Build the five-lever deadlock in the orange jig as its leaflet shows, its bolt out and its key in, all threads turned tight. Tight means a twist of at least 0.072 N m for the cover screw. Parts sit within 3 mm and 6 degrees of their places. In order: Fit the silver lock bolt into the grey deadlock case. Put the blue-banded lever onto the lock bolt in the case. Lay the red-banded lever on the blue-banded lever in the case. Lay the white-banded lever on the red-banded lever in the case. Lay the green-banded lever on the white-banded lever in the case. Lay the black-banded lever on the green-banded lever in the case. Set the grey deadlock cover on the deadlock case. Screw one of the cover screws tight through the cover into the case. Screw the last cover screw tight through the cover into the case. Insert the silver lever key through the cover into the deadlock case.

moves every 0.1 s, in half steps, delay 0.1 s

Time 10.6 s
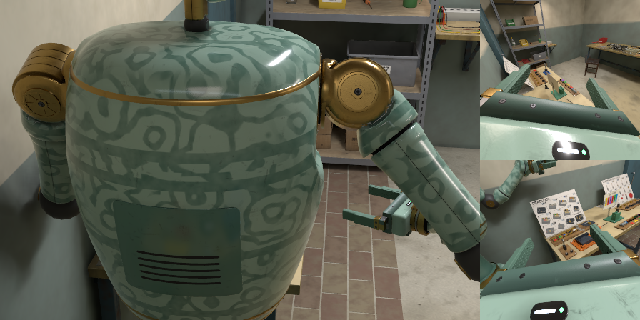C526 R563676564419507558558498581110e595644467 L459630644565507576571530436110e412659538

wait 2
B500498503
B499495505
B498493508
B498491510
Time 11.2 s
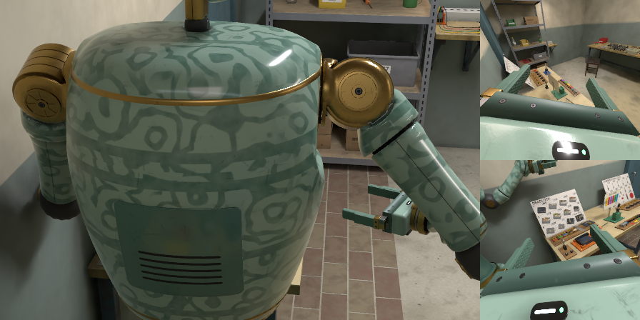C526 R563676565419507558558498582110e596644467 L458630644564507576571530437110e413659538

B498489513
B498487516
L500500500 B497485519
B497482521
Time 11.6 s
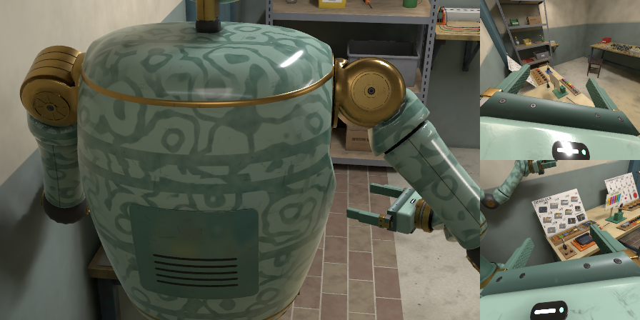C526 R565676566416507554554498584110e601644470 L457630641561507579574530440110e416659533

B496480523
B496479525
B496477527
B496474530
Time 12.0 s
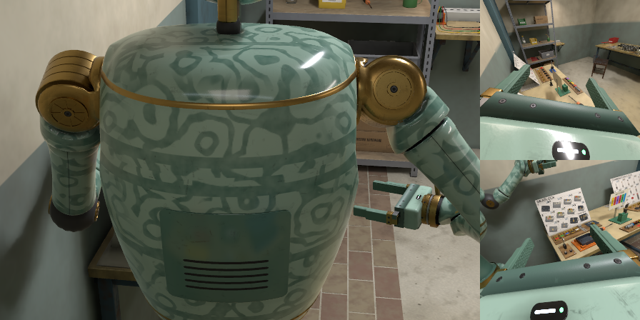C526 R568676569413507549549498587110e610644476 L456630636556507583578531445110e421659526

B495473532
B495471535
B495469537
B494466539
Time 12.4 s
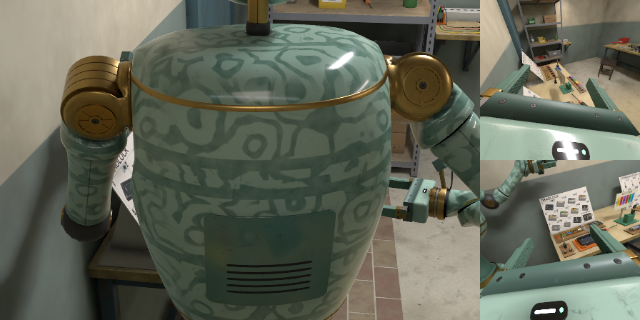C526 R572676573409507540540498592110e623644485 L453630630548507588583531453110e430659517

B494466540
B494465542
B494463544
B494461545
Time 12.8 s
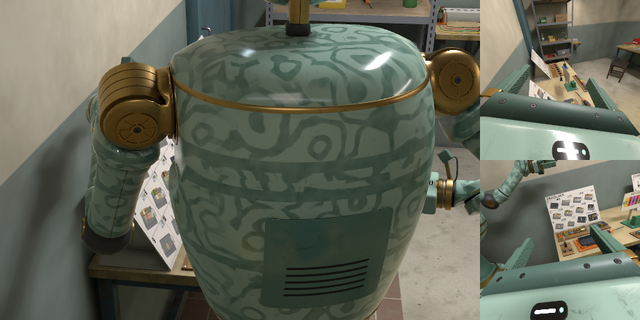C526 R576676579404507529529498596110e637644498 L451630621537507593588531463110e442659506

B494459547
B493458549
B493458550
R499498499 B493456552
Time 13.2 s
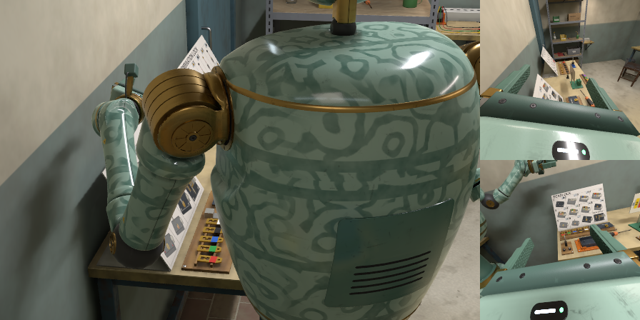C526 R580676587401507515515498599110e652644515 L451630611523507597592531476110e457659496

B493456552
B493455553
B493454554
B493453554
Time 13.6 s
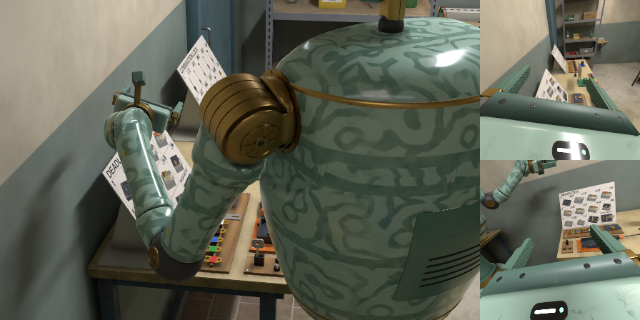C526 R582676596400507499499498600110e665644537 L451630599508507599595530491110e476659487

B493453555
B493452557
B493452556
B493452556
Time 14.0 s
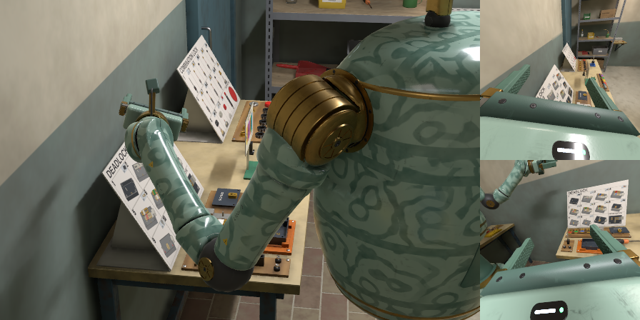C526 R584676606402507482482498598110e676644562 L454630588491507599595530507110e497659481

B493452557
B492451558
B492452557
B493451557
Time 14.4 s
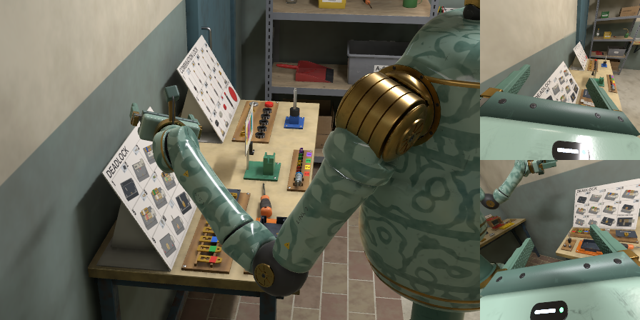C526 R583676617406507466466498594110e682644588 L459630576474507596593530523110e520659478

B493452556
B493452556
B493453556
B493454554
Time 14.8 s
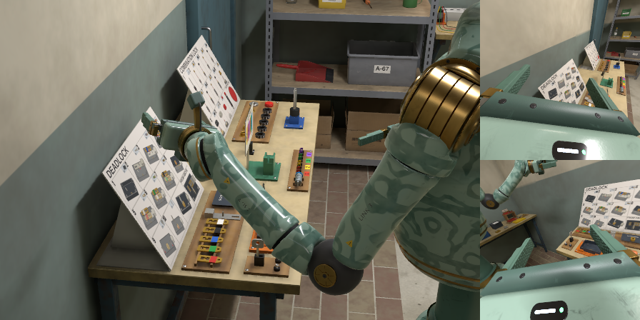C526 R581676627413507451450498587110e683644616 L465630566458507591587530538110e542659480

B493454554
B493455553
B493455553
B493456551
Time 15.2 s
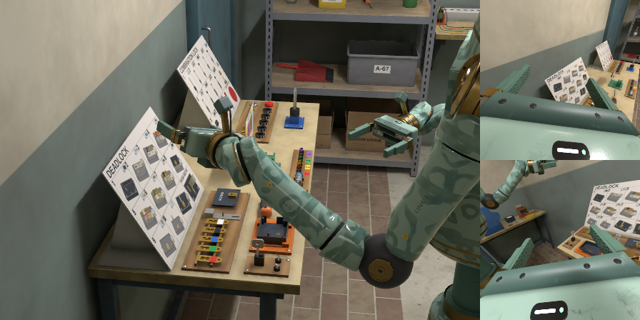C526 R578676636423507437437498577110e680644642 L473630557444507582580530552110e563659484

B493457550
B493458549
B494461546
B494461546
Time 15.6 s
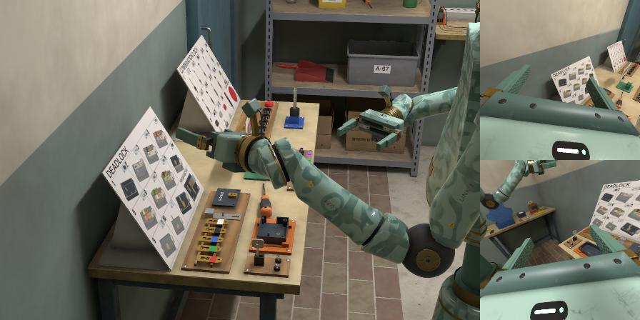C526 R574676645433507426426498567110e674644665 L482630551432507573571531563110e582659492

B494463543
B494464542
B494466541
B495468538
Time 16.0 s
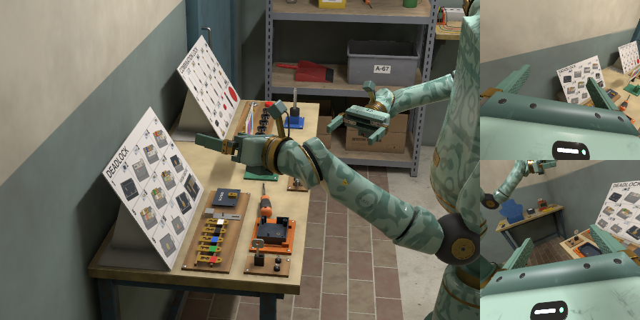C526 R568676651443507418418498557110e665644685 L490630545423507563562530572110e597659501

B495469536
B495471534
B495472533
B495474531
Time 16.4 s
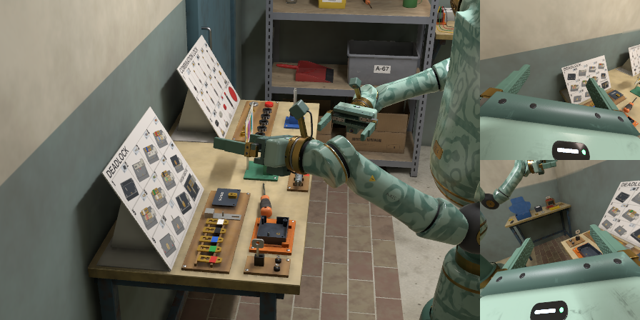C526 R563676656453507412412498547110e656644700 L498630542417507555554530579110e608659510

B496477528
B496479525
B497481522
B497483520
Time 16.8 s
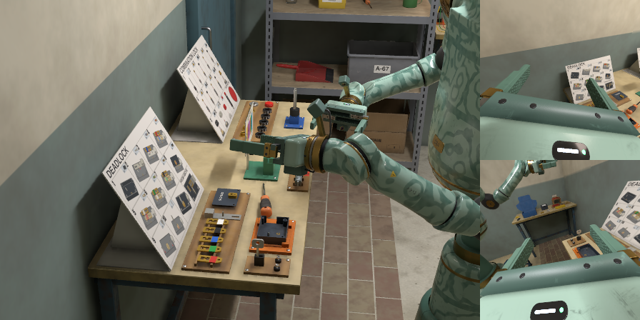C526 R559676659460507408408498539110e648644711 L504630540412507547547531583110e617659517

B497485518
B497486516
B498489513
B498492510
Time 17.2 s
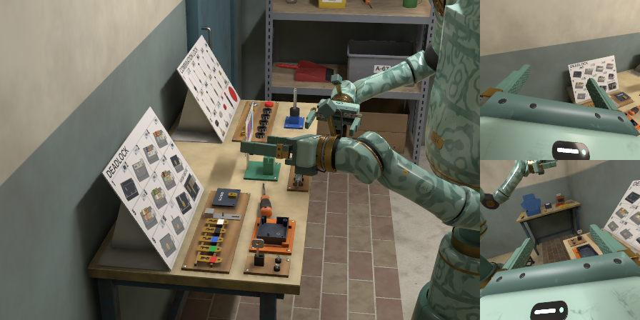C526 R557676661466507406406498534110e642644718 L508630539410507542542531585110e622659523

B499494507
B499495505
hold
hold
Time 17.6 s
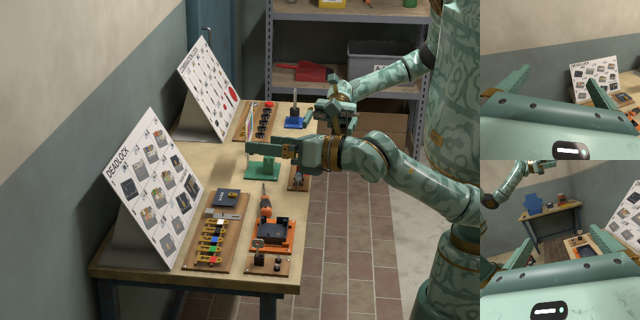C526 R555676662468507406405498532110e639644720 L509630539409507540540530586110e624659525

hold
hold
hold
hold
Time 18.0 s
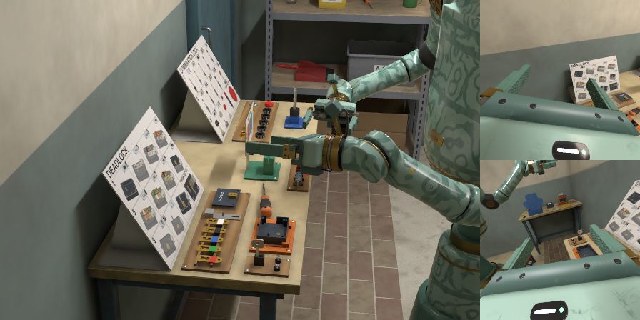C526 R555676662468507406405498532110e639644721 L509630539409507540540530586110e624659525

hold
R500500497
R498500493499498499500
R494502486497498497500
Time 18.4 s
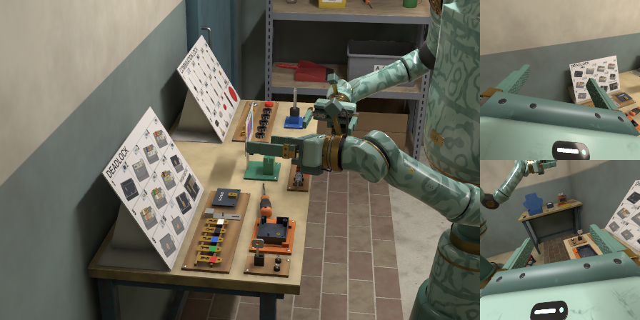C526 R555676662468507406405498532110e639644720 L509630539409507540540531586110e624659525

R489504476496496496500
R486504465493494496500e469512492
R483504457494490495500e460512490
R480504448493488493500e453514486
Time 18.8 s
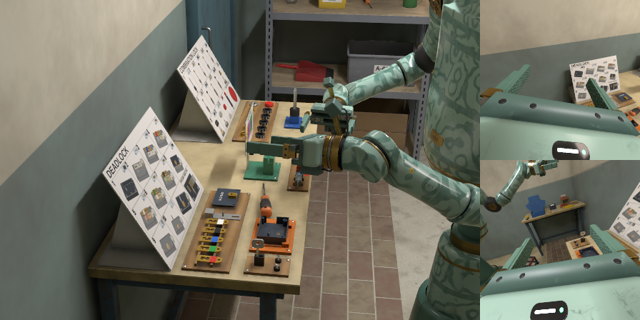C526 R553677657471504404404501529110e635646719 L509630539409507540540531586110e624659525

R478504441494488492500e444514483
R477504437494486492500e439510483
R475502433497482492500e430508481
R475504430500480492500e424504478
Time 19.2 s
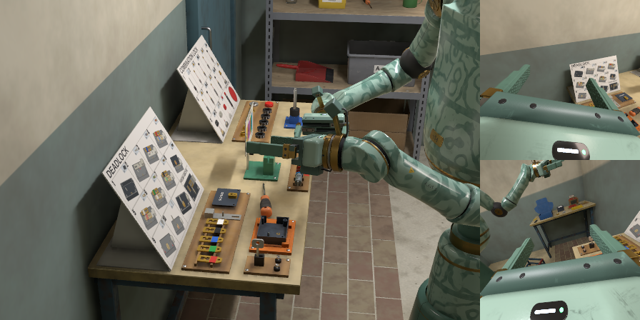C526 R548678644481501402402508519110e623649715 L509630539409507540540531586110e624659525

R475504427503480491500e419496476
R474502431507480490500e416488476
R473502439511478491500e411480474
R470504447517478494500e410472476
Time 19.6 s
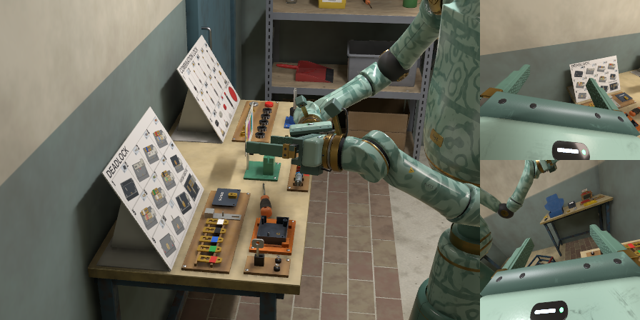C526 R543678629496502400401515504110e606648710 L509630539409507540540531586110e624659525

R465506456520480497500e410464476
R461506469524482498500e414454477
R454504484528486499500e417446480
R446500499533488500500e422436481
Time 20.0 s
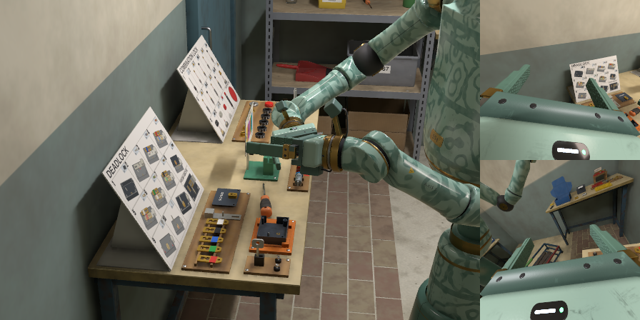C526 R535680619512515402402519491110e586641704 L509630539409507540540530586110e624659525

R440498512535492503500e429432482
R434492526536496506500e437428485
R428486539536500509500e443422488
R421478549536502509500e454422487
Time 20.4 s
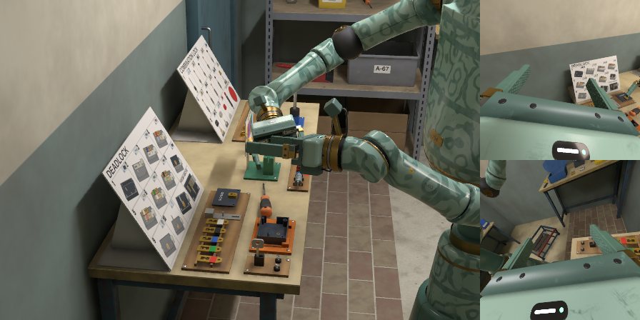C526 R523679620517538409403520490110e571627700 L509630539409507540540531586110e624659525

R420470559534506510500e460424490
R421464563533508512500e469426492
R423456567532510513500e474428495
R430454566527512512500e481436496
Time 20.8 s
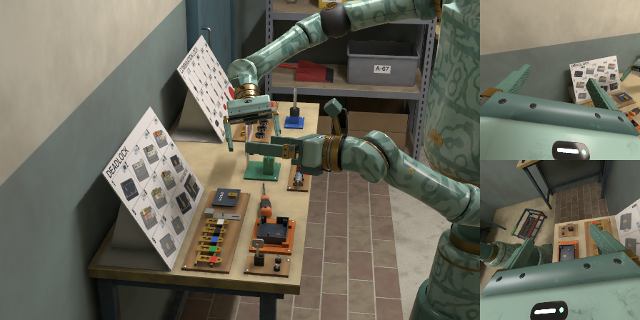C526 R505673632511561421401515498110e562611698 L509630539409507540540530586110e624659525

R437450564523512513500e484440499
R445452558520512511500e490448499
R455456551516510509500e491460497
R464462541514508508500e496466499
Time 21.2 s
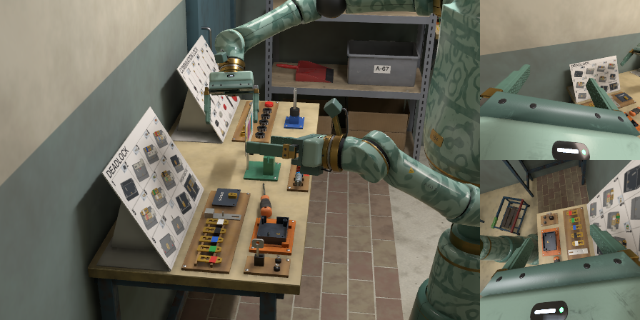C526 R492663646499574433401506508110e559598697 L509630539409507540540530586110e624659525

R474472531510506507500e499472499
R486482517506504503500e500488500
R496492507e501492499
Re499500499
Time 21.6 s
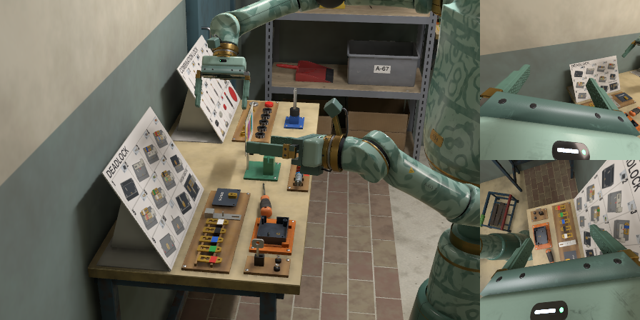C526 R486657652492579439401500513110e558592697 L509630539409507540540531586110e624659525

R500498500
R500500500
hold
R501502499 L500502500
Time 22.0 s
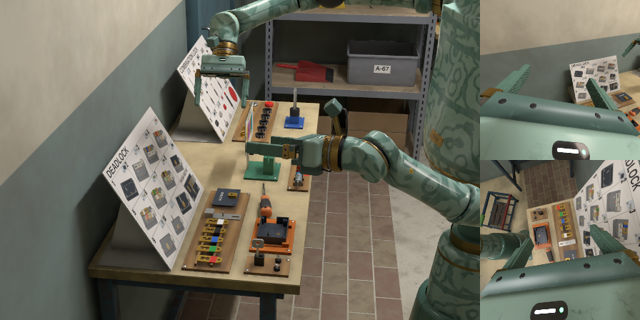C526 R485657653492579439401501513110e558592697 L509630539409507540540530586110e624659525

R501510499e503514506 L500510500e503508491
R501520499e503528508 L503520500e504518484
R501530501e503538508 L503528500e504528484
R500536500e503544508 L500536500e502534486
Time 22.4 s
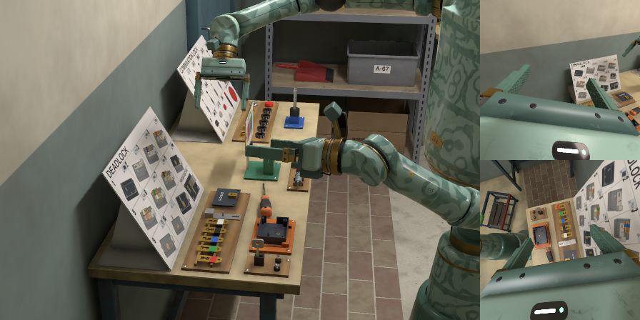C526 R486659652492579439401501513110e558595697 L509633539409507540540531586110e624661524

R501546499e502550507 L500544500e502540486
R501552499e500554506 L500552500e505542489
R500550500e500552506 L500550500e504542490
R500546500e500548506 L500546500e503542491
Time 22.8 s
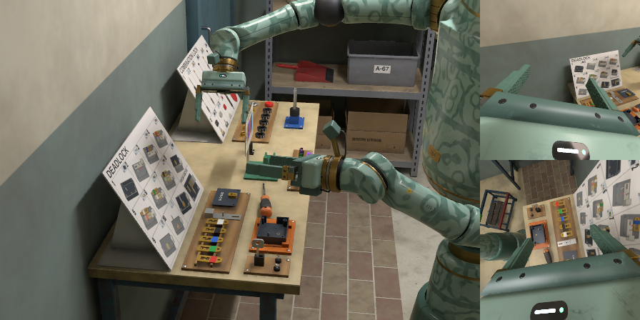C526 R486669653492579439401501513110e558606698 L509643539409507540540530586110e625669521

R501544501e500546508 L503544500e501542493
R500540500e500544508 L503542500e501542493
R500542500e500546508 L500542500e498542493
R501540499e500546508 L500538500e498542493
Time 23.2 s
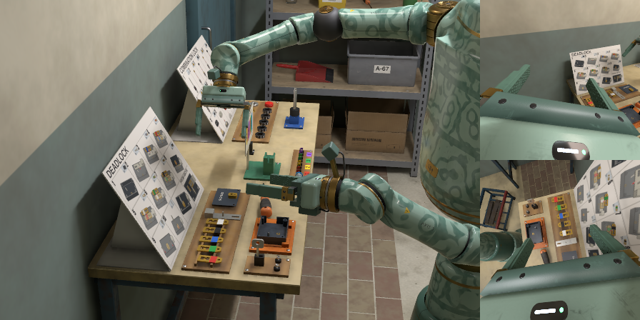C526 R485679653492579439401500513110e558617699 L509653539409507540540530586110e626678519

R500542500e500546508 L500540500e500542494
R500540500e500544508 L501540501e500542494
R500540500e500544508 L500542500e500542494
R501540501e499542510 L501540499e500542494
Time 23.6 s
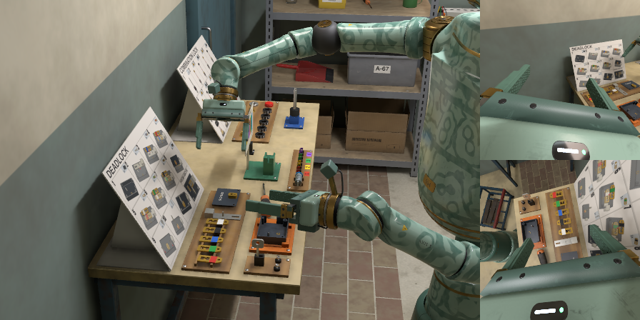C526 R485688653492579439401501513110e558627701 L509662539409507540540530586110e626687518

R501542499e499544510 L501540499e500542494
R501542499e497546509 L500542500e500542494
R500540500e499544510 L500540500e500542494
R501540501e499544510 L501540499e498542493
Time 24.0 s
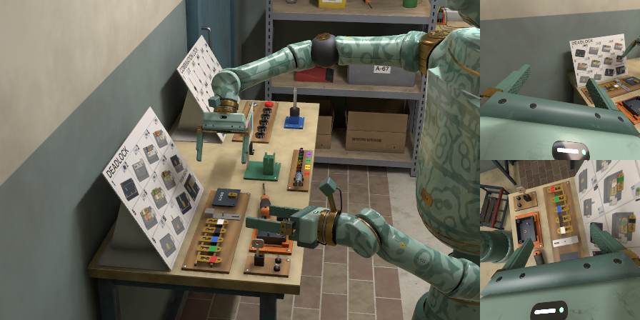C526 R485698652492579439401501513110e558636703 L509671539409507540540530586110e625697517

R500540500e499544510 L501540499e498542493
R501542499e499546510 L501542501e500544494
R500542500e499548510 L501542501e500544494
R501540501e499548510 L501542501e500544494
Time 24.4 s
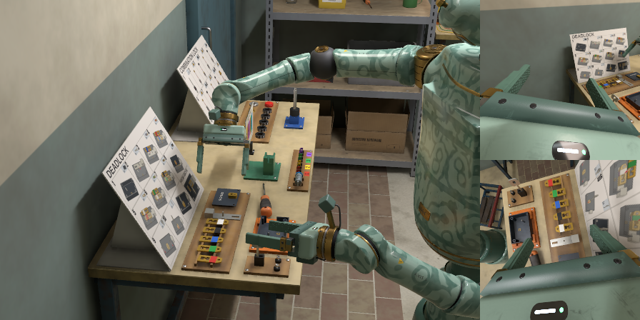C526 R485707653492579439401501514110e557646705 L509680539409507540540531586110e625706515

R503540500e499546510 L500540500e498542493
R501536499e499542510 L501536499e498540493
R500536500e499544510 L501534499e498540493
R501532499e499544513 L503532500e496540493
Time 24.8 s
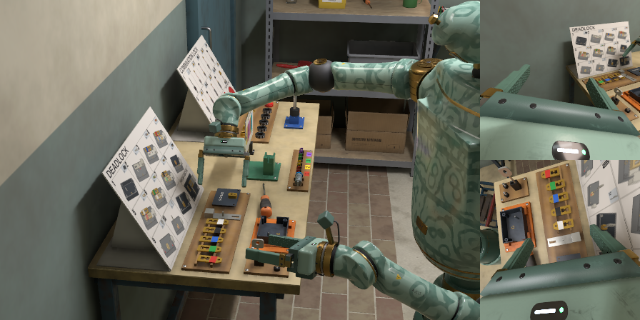C526 R485715653492579439401501514110e557656707 L509689539409507540540530586110e625715514

R501524499e500538514 L501524501e494538492
R501512501e502526510 L501514501e496524493
Re502514504 Le498508496
hold
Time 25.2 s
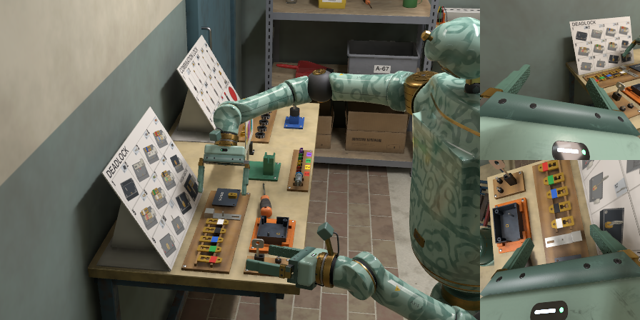C526 R485721653492579439401500514110e557664710 L509694539409507540540530586110e624723512

hold
hold
hold
L501500499
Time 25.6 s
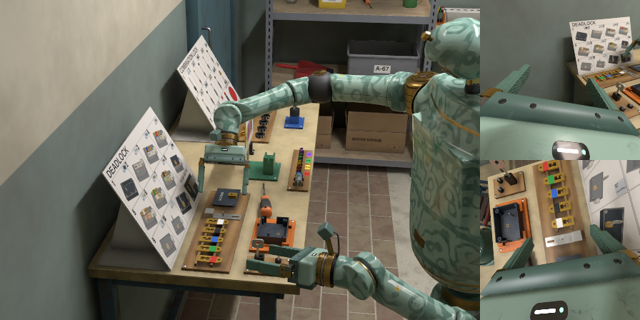C526 R486721653492579439401500513110e557664710 L509694539409507540540530586110e624723512

Re497488500
Re496474499
Re494466497
Re494464495
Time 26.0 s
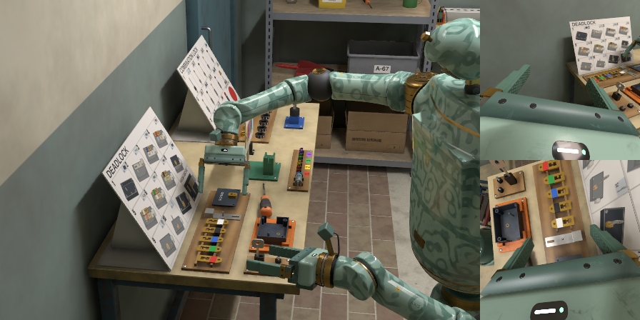C526 R486721653492579439401501513110e556662710 L509694539409507540540530586110e624723512

Re491464492
Re493464490
R501500501e494464489
R500498503e494464486
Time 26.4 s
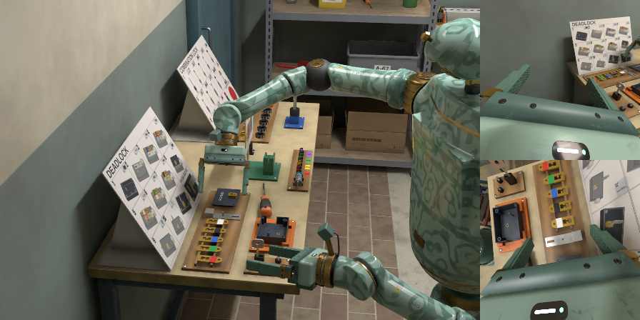C526 R486721652492579439401500513110e555654708 L509694539409507540540530586110e624723512

Re491468483
Re492474485
hold
hold
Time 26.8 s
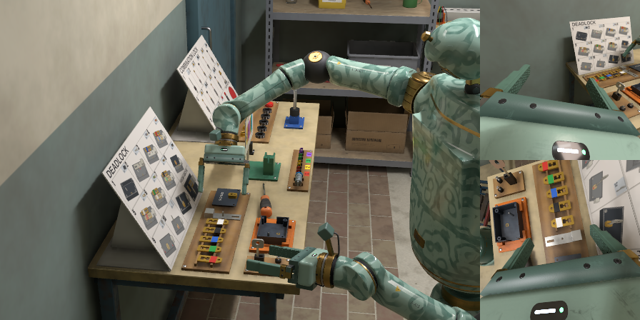C526 R485721652492579439401501513110e553647704 L509694539409507540540530586110e624723512

R501502501500500500460
R493508499499500501460
R483518498497500503460e494528492
R469532495494500503472e485546475
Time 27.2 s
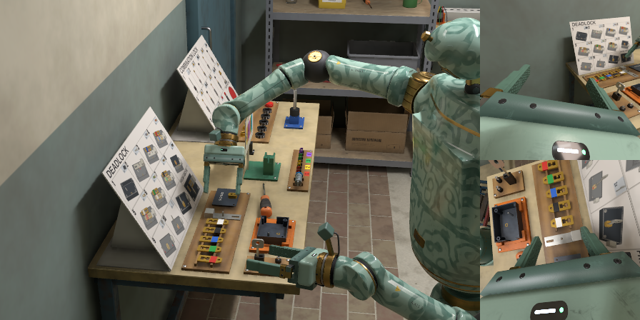C526 R485721653492579439401500513070e553648704 L509694539409507540540530586110e624723512

R460542496493502502500e478558460
R467544497494502500500
R479544496496500502500
R490536499
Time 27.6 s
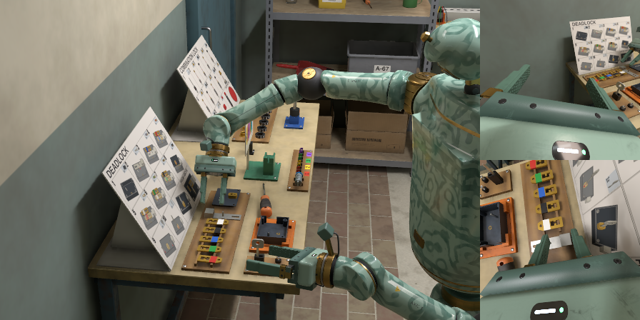C526 R478730652491576435401500514042e549659697 L509694539409507540540530586110e624723512

R497526500
R500512500
R500506500500500500471
hold
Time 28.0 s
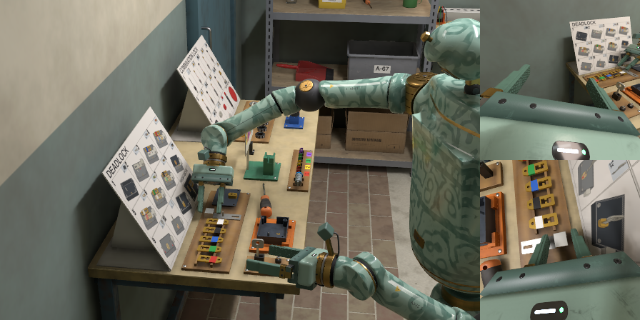C526 R476736652491575435401500514042e548665693 L509694539409507540540530586110e624723512

hold
hold
R501496501
R503486500
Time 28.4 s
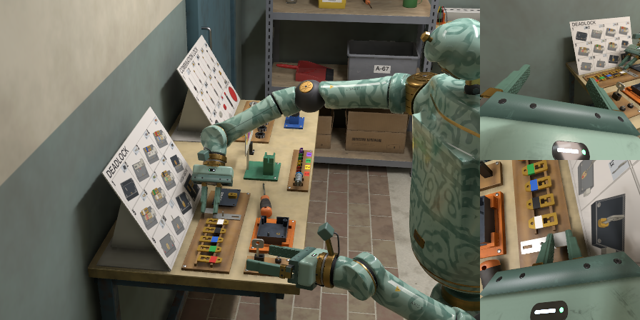C526 R476736652491575435401500514023e547665692 L509694539409507540540530586110e624723512

R503472500499504501500
R516460498492516503500
R530454495483528506500
R539458490478538509500
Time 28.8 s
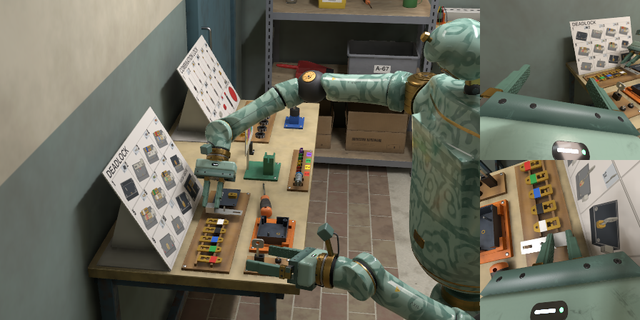C526 R479729651481571432403498525023e553658705 L509694539409507540540530586110e624723512

R542470490476542511500
R544482489478542512500
R544490489481544512500
R545496487483546512500
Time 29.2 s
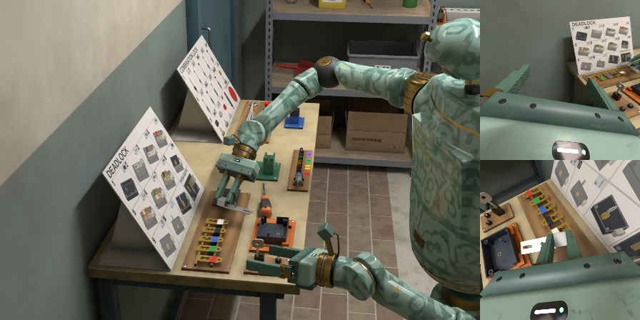C526 R487724649457559432414496551023e563656718 L509694539409507540540530586110e624723512

R545496487486546512500
R545496487490546510500e513500510
R545498490495548509500e510516507
R546500492499550504500e501532499
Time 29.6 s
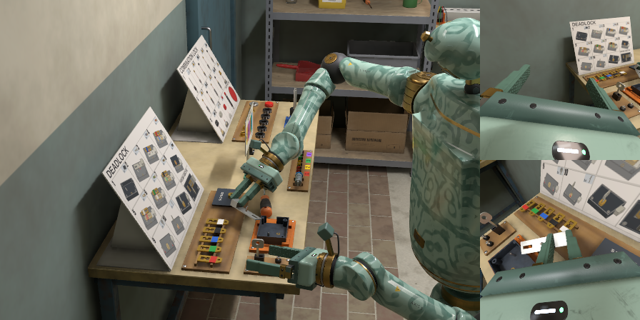C526 R496724647431549447438497578023e569655723 L509694539409507540540531586110e624722512

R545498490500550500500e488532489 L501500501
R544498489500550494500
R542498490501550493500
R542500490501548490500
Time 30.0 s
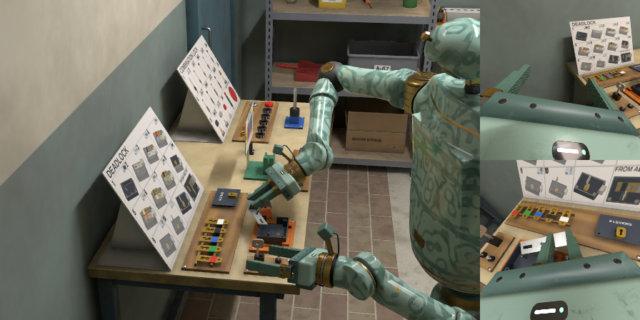C526 R506724645418551476471498596023e567661721 L509694539409507540540530586110e624723512

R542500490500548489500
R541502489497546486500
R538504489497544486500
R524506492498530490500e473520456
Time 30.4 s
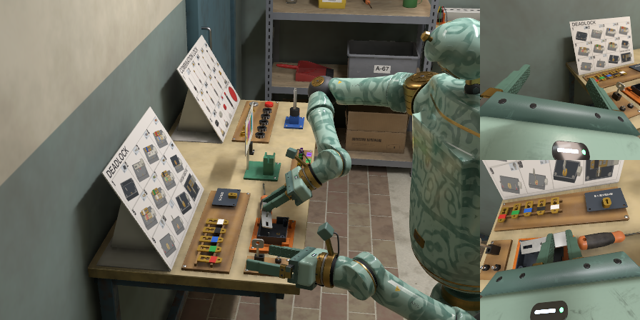C526 R516725643420560504505500600023e559669711 L509694539409507540540530586110e624723512

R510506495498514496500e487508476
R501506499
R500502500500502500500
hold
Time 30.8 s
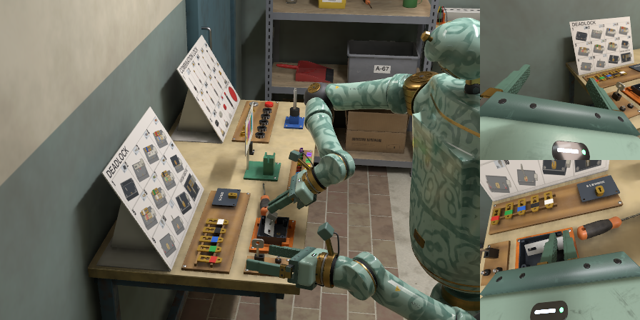C526 R518727642423563511515501599013e556672705 L509694539409507540540530586110e624723512

hold
R500500500500500500529
hold
hold
